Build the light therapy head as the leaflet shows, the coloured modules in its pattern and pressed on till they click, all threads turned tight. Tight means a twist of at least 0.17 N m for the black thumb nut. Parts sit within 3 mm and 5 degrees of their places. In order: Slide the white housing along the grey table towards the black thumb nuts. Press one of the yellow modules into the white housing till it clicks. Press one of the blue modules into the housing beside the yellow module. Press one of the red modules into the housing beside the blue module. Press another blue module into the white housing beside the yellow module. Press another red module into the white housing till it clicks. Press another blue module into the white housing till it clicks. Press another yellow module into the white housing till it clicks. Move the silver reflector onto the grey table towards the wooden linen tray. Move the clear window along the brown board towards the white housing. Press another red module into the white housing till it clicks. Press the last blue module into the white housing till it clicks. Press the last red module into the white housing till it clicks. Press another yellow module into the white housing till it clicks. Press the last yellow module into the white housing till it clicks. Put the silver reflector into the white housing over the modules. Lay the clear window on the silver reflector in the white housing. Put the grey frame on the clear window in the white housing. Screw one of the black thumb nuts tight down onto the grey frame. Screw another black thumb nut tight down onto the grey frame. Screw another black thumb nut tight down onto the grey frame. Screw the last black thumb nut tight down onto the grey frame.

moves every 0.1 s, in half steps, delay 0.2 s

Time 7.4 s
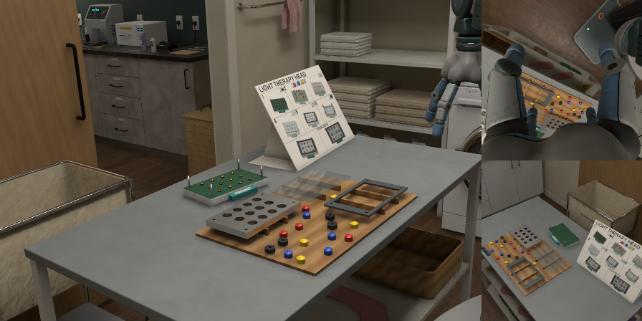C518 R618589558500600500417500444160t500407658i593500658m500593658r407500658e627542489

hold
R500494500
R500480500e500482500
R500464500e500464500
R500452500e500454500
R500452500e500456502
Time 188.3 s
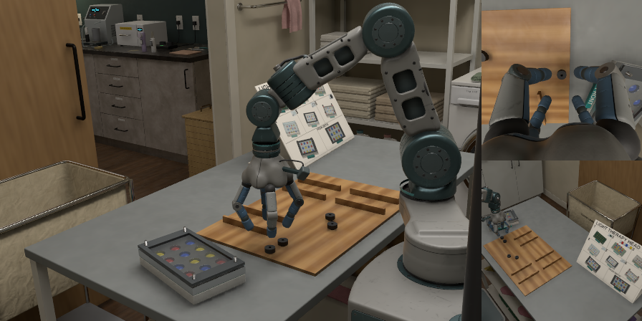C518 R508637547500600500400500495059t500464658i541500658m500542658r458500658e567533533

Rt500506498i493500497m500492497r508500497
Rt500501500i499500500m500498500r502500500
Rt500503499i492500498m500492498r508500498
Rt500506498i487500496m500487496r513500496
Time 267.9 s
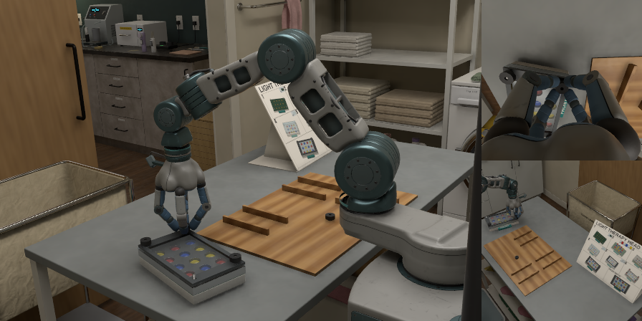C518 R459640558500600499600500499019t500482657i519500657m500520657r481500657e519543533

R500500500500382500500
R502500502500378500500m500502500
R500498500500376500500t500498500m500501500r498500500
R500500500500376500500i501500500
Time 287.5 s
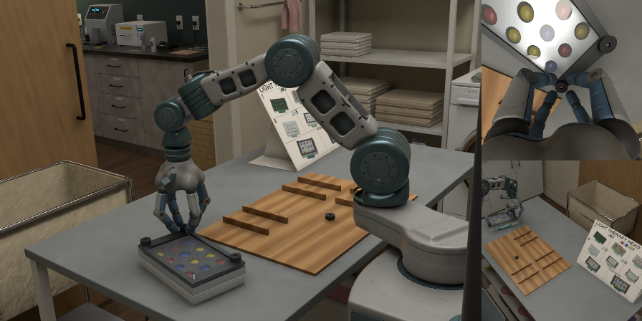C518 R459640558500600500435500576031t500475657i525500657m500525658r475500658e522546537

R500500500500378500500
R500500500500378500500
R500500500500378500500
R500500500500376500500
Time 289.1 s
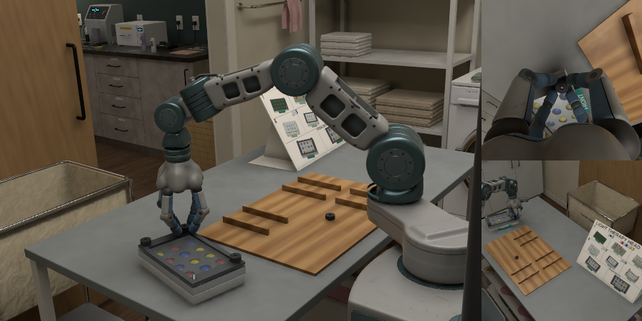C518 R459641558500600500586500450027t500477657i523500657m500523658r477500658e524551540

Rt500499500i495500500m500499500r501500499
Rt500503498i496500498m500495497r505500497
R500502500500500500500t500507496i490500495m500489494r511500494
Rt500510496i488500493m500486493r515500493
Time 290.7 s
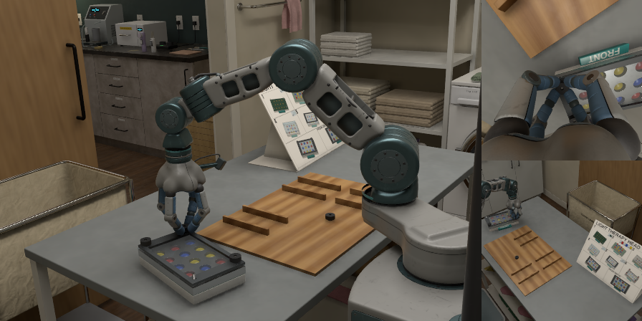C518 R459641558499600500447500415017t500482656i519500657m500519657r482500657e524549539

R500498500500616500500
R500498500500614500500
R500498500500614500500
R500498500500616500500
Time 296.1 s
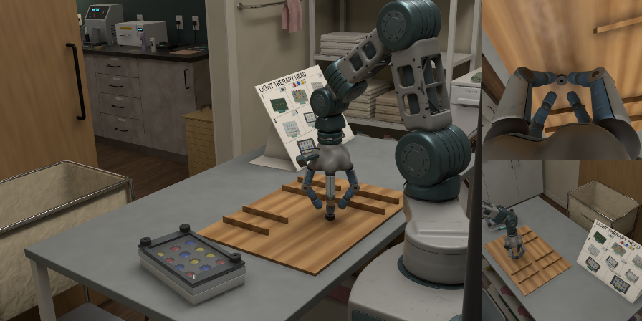C518 R548646587500600500515500599038t500471657i528500657m500528658r472500657e579533544

R500514500
Rt500505500i495500500m500494500r505500500
Rt500505500i495500500m500494500r505500500
Rt500505500i495500500m500494500r505500500
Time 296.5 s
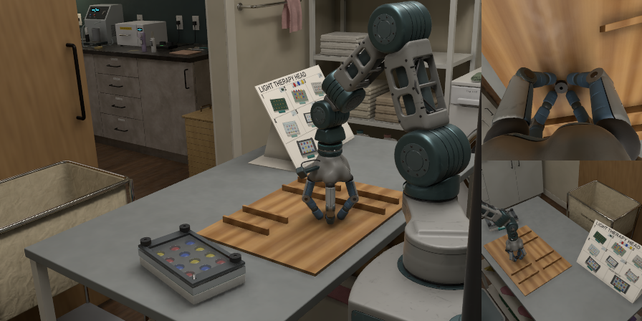C518 R548652587500600500515500599031t500474657i525500657m500524658r475500657e577534547

Rt500505500i495500500m500494500r505500500
Rt500505500i495500500m500494500r505500500
Rt500502499i496500498m500495498r504500498
Rt500506496i489500494m500488493r511500494
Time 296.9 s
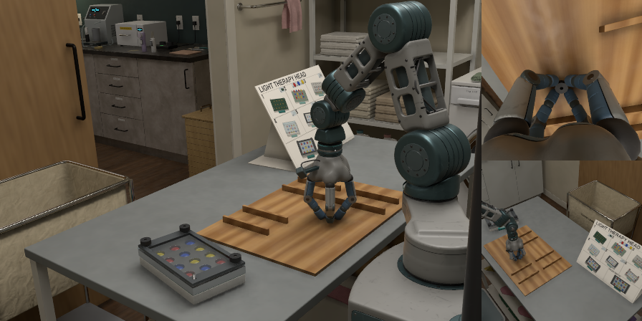C518 R548652587500600501515499599021t500479658i520500658m500520658r480500658e577534547

Rt500510494i483500490m500481489r517500490
R500498498498494500500t500511494i482500490r518500490
R500478498498458500500i483500491r517500491
R497454495500420500500
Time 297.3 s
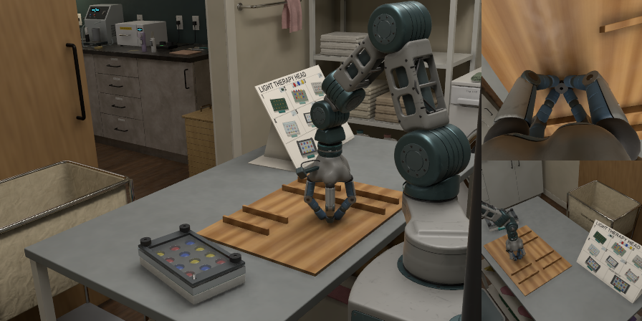C518 R548652587500600501515499599018t500481657i518500657m500518657r481500657e577534547

R481432480500402500500
R464426463500400500500
R445438444498398500500
R435454432498398500500
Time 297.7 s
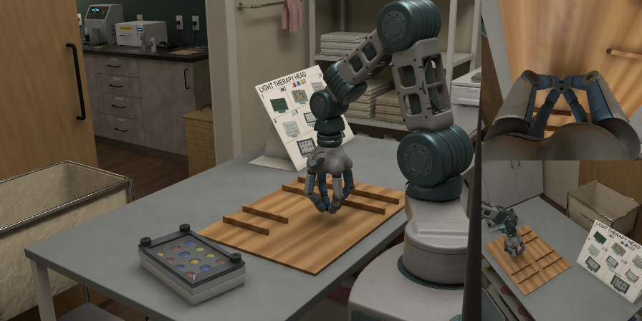C518 R547644585500600500468499595018t500481656i518500657m500518657r482500657e581532541

R427468427500398500500
R426476422500398500500
R426482422498398498500
R426488422498398498500
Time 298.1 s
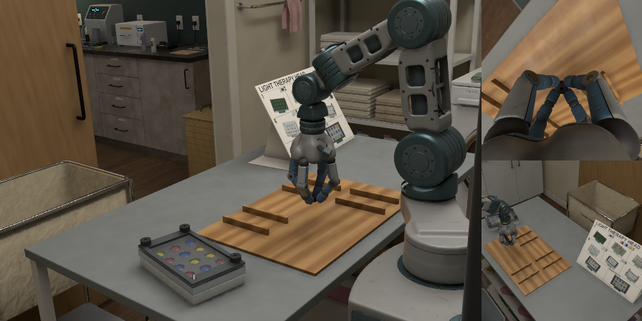C518 R534633572499600500412499548018t500481656i518500657m500518657r482500657e582530533

R424494422500398500500
R427496420500400502500
R426498422498400500500
R424500422498398500500
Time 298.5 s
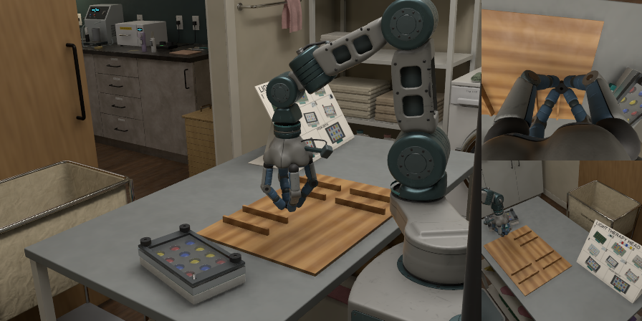C518 R518630556500600500403500475018t500481656i518500657m500518657r482500657e576530531

R424500422500398500500
R426500422500400502500
R426500422500400502500
R426500422500398500500
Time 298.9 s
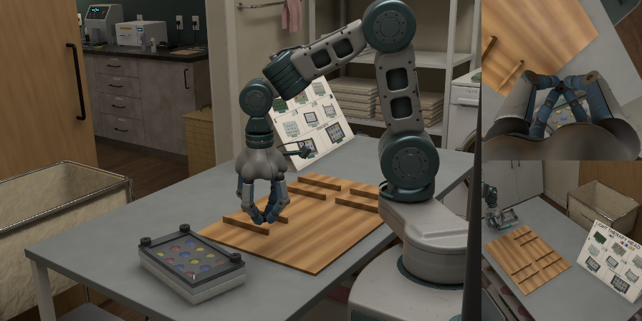C518 R502630539501600500446500416018t500481656i518500657m500518657r482500657e565531530

R426500422500398500500
R424500422500398502500e435518477
R424500422498400502500
R430502423500400502500
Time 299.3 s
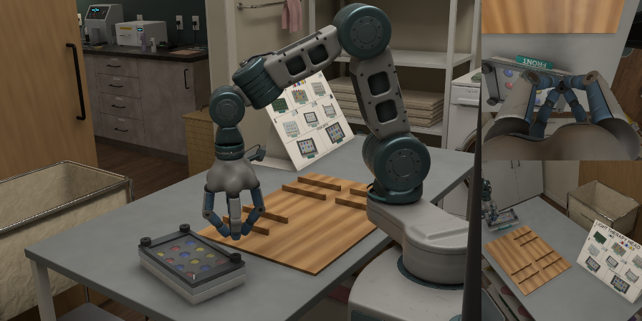C518 R487630523501600500517500401018t500481656i518500657m500518657r482500657e551533526

R437510432500398502500
R448518446500406502500
R469526470500440502500
R488530488
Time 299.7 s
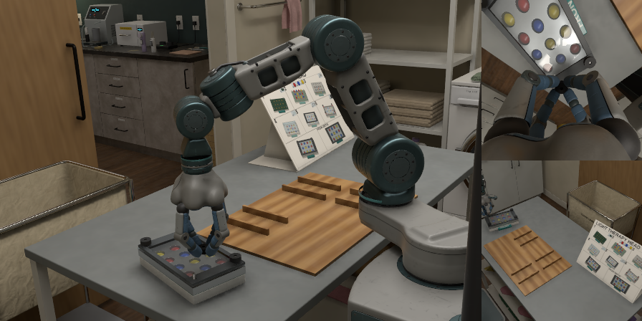C518 R472631507500600500579500439018t500481656i518500657m500518657r482500657e537537519

R498522498
hold
R502500500500500500500
hold
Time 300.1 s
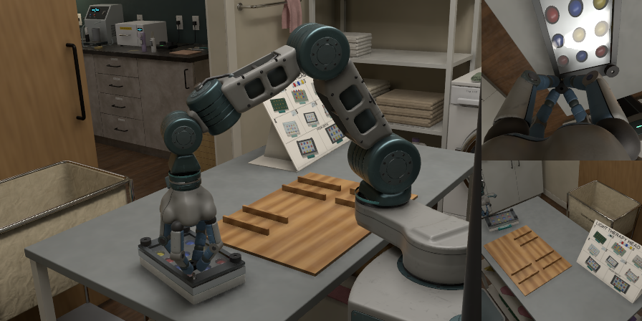C518 R467636503500600500593500462018t500481656i518500657m500518657r482500657e531539517

hold
R500502502500476500500
R500504502500452500500
R500506502500442500500
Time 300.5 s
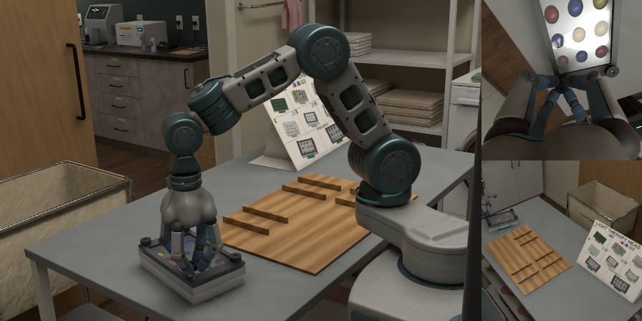C518 R468636503500600500593500464018t500481656i518500657m500518657r482500657e531539517

R502506500500446500500
R502506500500466500500
R500506500
R500508500
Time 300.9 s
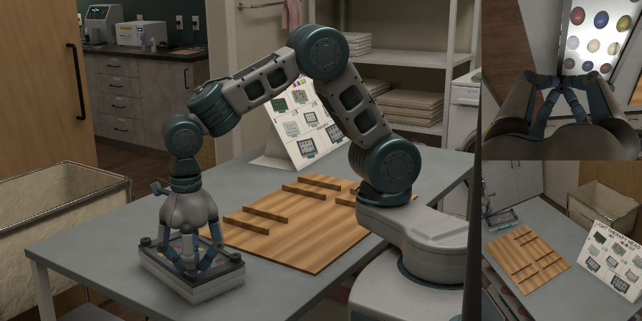C518 R468637503500600500600500502018t500481656i518500657m500518657r482500657e531540517

R500508500
R500506500
hold
hold
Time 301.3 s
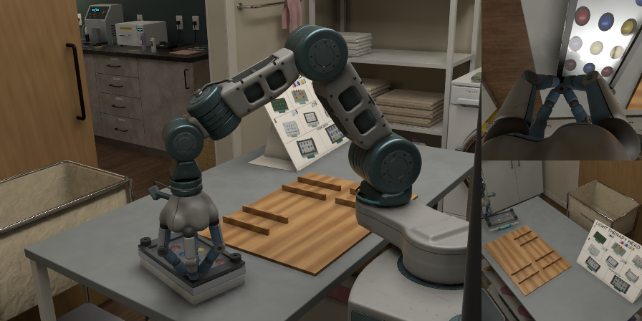C518 R468639503500600500600500504018t500481656i518500657m500518657r482500657e530540517

hold
R500504500t500509496m500483491
R500508500500508500500
R500504500500548500500t500508497i485500492m500484492r515500492
R500500500500594500500m500485492
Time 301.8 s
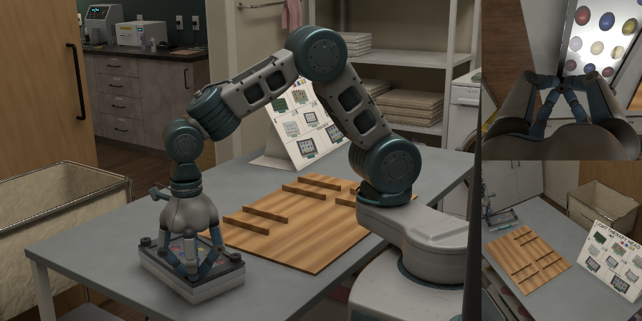C518 R468640503500600500600500503018t500481656i518500657m500518657r482500657e530540517

R500498500500618500500
R500498500500624500500e504504503
R500498500500624500500
R500498500500624500500
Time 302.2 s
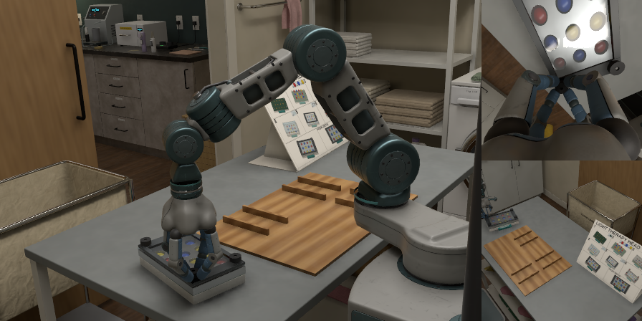C518 R468640503500600500580500440018t500481657i518500657m500518657r482500657e529540516

R498500500500624500500
R500498500500622500500
R500498500500622500500
R500500500500624500500
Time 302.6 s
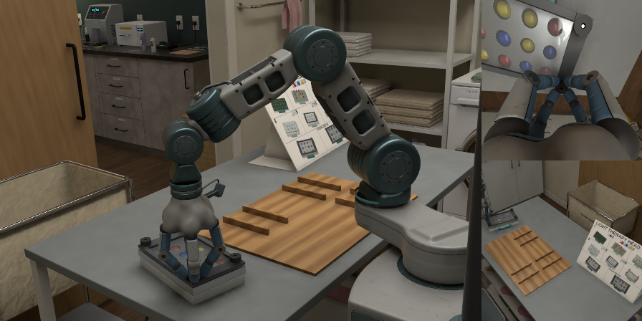C518 R468640503500600500503500400018t500481657i518500657m500518657r482500657e529540516

R500498502500624500500
R500498502500622500500t500508496i486500493m500486493r514500493
R500500500500622500500
R500498500500624500500
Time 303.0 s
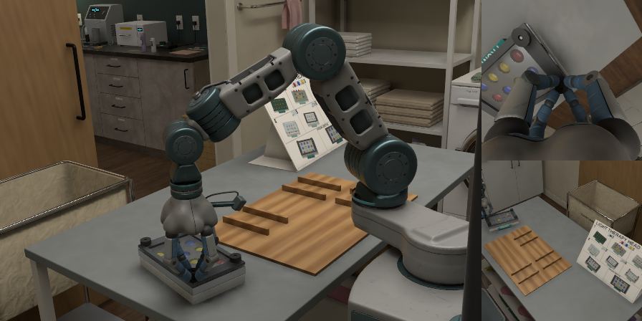C518 R467640503500600500424500435018t500481657i518500657m500518657r481500657e529539516

R500498500498624500500
R500500502498624500500e499502504
R500498500500622500500
R500498500500622500500
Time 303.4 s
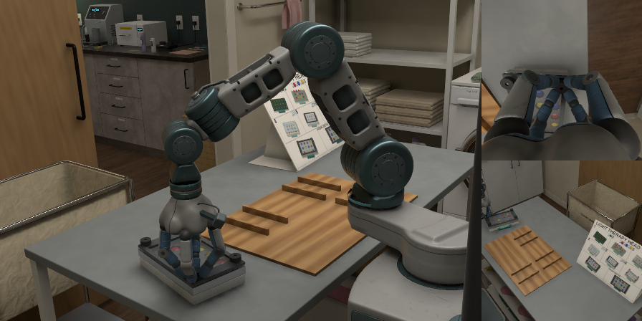C518 R467640503500600500402500519018t500481657i518500657m500518657r481500657e528538515

R500500500500624500500
R502498500500624500500
R502498500500624500500
R500500500500622500500
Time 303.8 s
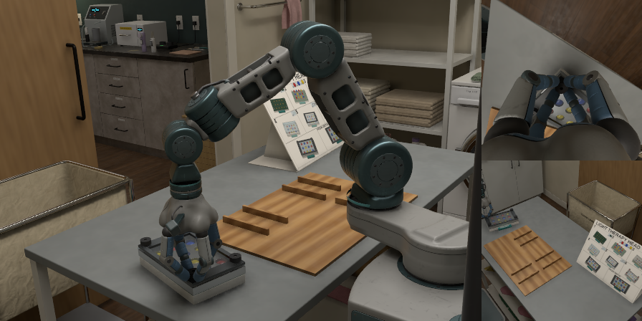C518 R467640503500600500454500589018t500481657i518500657m500518657r481500657e528538515

R500498500500622500500
R500498500500624500500e502500500
R500500500500624500500
R500498500500616500500t500506498i489500495m500489495r511500495
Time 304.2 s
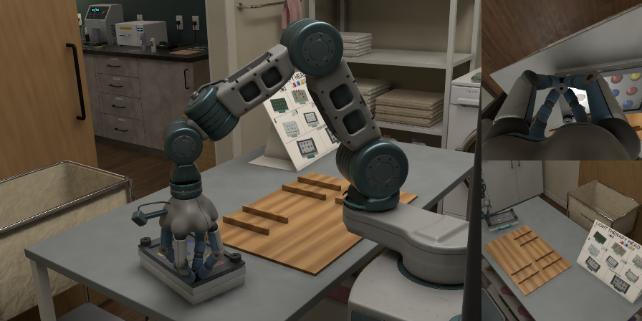C518 R468640503500600500541500591018t500481657i518500657m500518657r481500657e528537514

R500498500500584500500t500502499i496500498m500496498r504500498
R500498500500540500500t500499500i501500500m500501500r499500500
R500500500500470500500t500497500i503500500m500503500r497500500
R500500500502410500500t500496500i504500500m500504500r496500500
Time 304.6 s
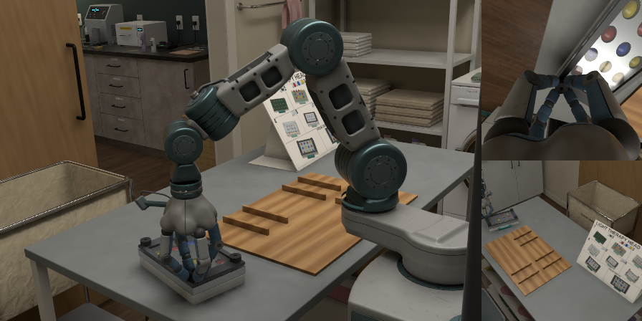C518 R468640503500600500590500543020t500480657i519500657m500519657r481500657e528537514

R500500500500382500500
R500500500500378500500
R500500500500376500500i502500500m500503500r498500500
R500500500500376500500t500499500i502500500
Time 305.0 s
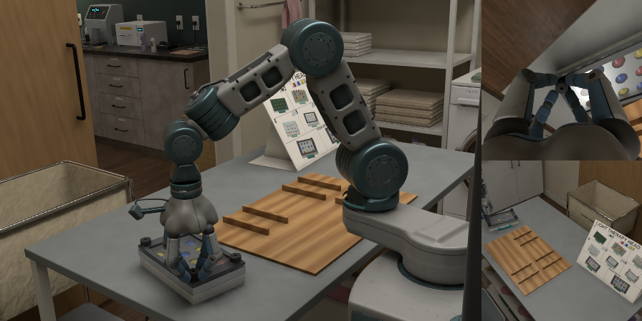C518 R468640503500600500548500588028t500476657i523500657m500523658r477500657e528537514

R500500500500376500500
R500500500500376500500r499500500
R500500500500378500500
R502500500500378500500e507510509
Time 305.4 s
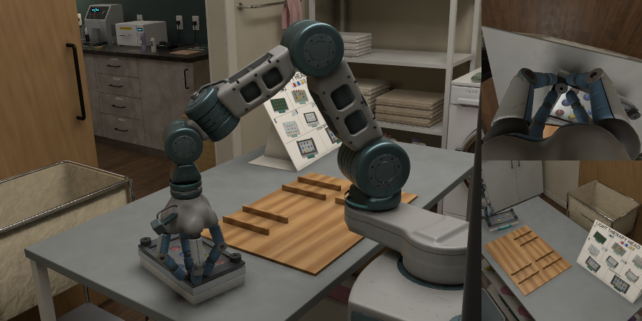C518 R467640503500600500461500592031t500475657i525500657m500525658r475500657e528538514

R500500500500378500500
R502498500500376500500
R500500500500376500500
R500500500500378500500
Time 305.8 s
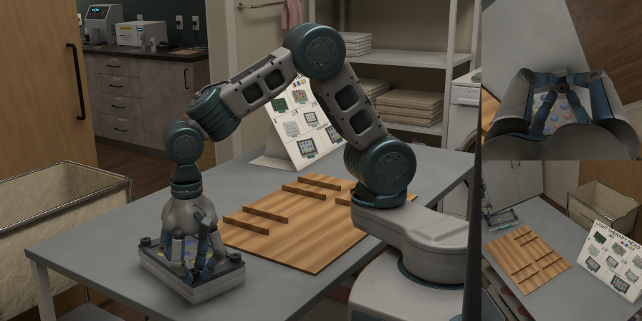C518 R468640503500600500404500527031t500475657i525500657m500525658r475500657e529539516

R500500500500378500500
R498500500500376500500
R498500500500376500500
R500500500500378500500
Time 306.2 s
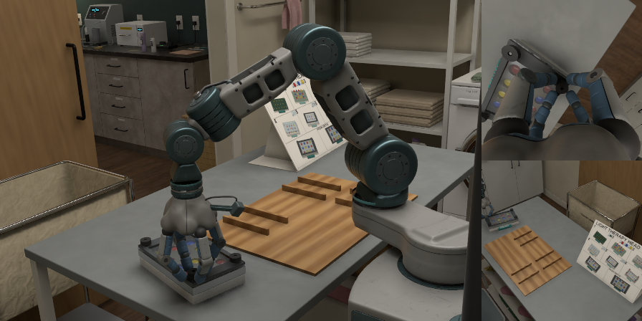C518 R468640503500600500419500441031t500475657i525500657m500525658r475500657e529539516

R502500500502378500500
R502500500502378500500
R500500500500376500500
R500500500500376500500
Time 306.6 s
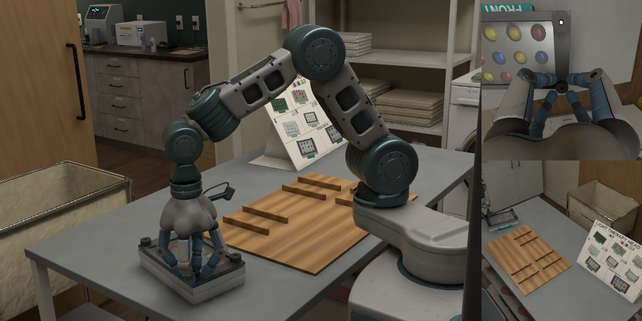C518 R467640503500600500495500400031t500475657i525500657m500525658r475500657e529540516

R500500500500378500500
R500498500500378500500
R500498500500376500500
R500500500500382502500t500504500i495500500m500495500r505500500e504506503
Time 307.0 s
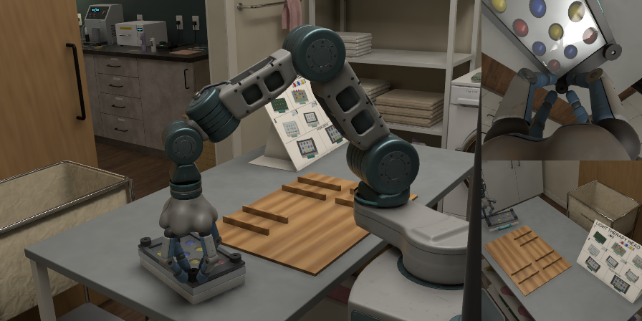C518 R468640503500600500575500434031t500475657i525500657m500525658r475500657e529540516

R500500500500416502500
R502500500500454500500t500504500m500495500r505500500
R500500500500482500500t500504500i495500500m500495500r505500500
Rt500502500i498500500m500494500r501500500
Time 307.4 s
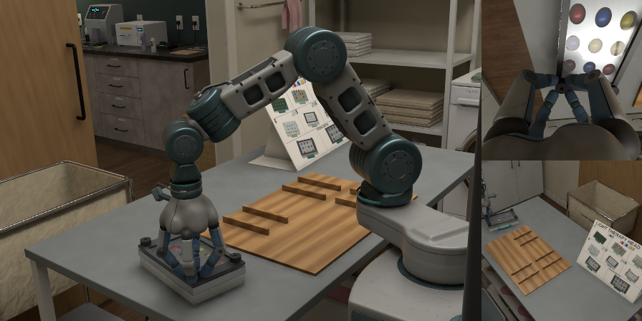C518 R468640503500600500600500499024t500478657i521500657m500521658r478500657e530541517

Rt500502499i496500498m500496498r504500498
R500502500500500500500t500505497i491500495m500490494r510500495
Rt500509495i486500492m500485491r515500492
Ri486500493m500485492r515500493
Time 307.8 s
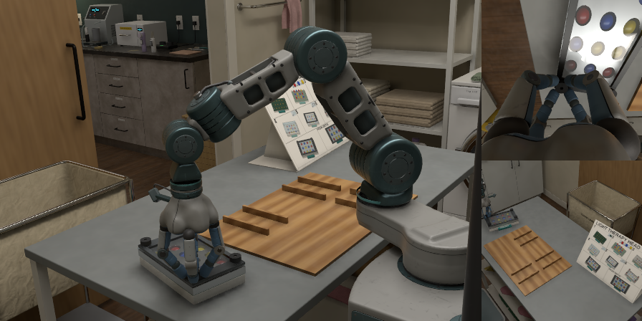C518 R468640503500600500600500504021t500480657i520500658m500520658r480500658e530541517

R500498500500528500500
R500498500500574500500
R500498500500610500500
R500498500500622500500r514500493
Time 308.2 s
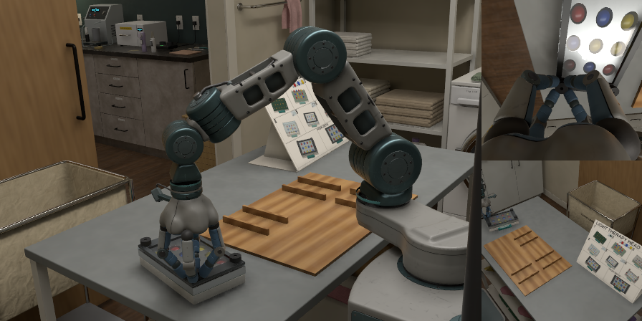C518 R468640503500600500599500490019t500481656i519500657m500519657r481500657e530541517

R500498500500624500500
R500498500500622500500e500500500
R498498500500622500500
R498498500500624500500
